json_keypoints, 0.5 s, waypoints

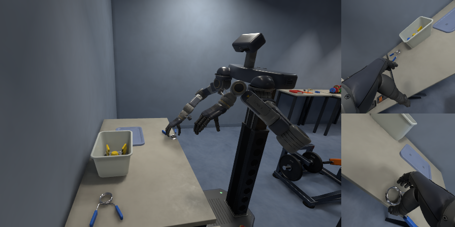R 430 -210 38, -1 0 -100, 100 8 -1, 72, tips 15 3 124, 21 91 126, 4 90 126, -13 90 122, -28 91 109. L 397 298 322, 0 0 -100, -100 -1 0, 96, tips 15 12 123, 21 -106 124, 4 -106 125, -13 -107 122, -28 -104 102. Base. Camera 750 1024 685, -21 -91 -35, -98 20 6
{"right": {"points": [430.6, -209.9, 158.1, 384.0, -213.4, 38.3, 476.0, -206.0, 37.8], "thumb": [15.0, 3.2, 124.3], "index": [21.2, 90.8, 125.6], "middle": [3.8, 90.1, 125.6], "ring": [-12.9, 90.2, 121.7], "little": [-27.8, 91.2, 108.5]}, "left": {"points": [396.5, 298.8, 442.4, 338.8, 297.9, 322.2, 454.8, 298.9, 322.5], "thumb": [15.1, 12.0, 123.1], "index": [21.1, -105.7, 124.2], "middle": [4.0, -106.2, 125.3], "ring": [-12.5, -106.9, 121.5], "little": [-28.1, -104.4, 102.2]}, "base": [0.0, 0.0, 0.000]}

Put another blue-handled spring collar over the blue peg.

{"right": {"points": [431.2, -209.1, 136.3, 392.8, -211.8, 16.5, 468.6, -205.8, 16.1], "thumb": [15.1, 12.4, 124.3], "index": [21.1, 83.3, 125.6], "middle": [3.9, 80.8, 125.6], "ring": [-12.9, 80.8, 121.7], "little": [-27.6, 83.3, 108.7]}, "left": {"points": [396.2, 299.1, 442.4, 338.1, 299.0, 322.4, 454.1, 299.0, 322.4]}, "base": [-0.1, 0.0, 0.000]}
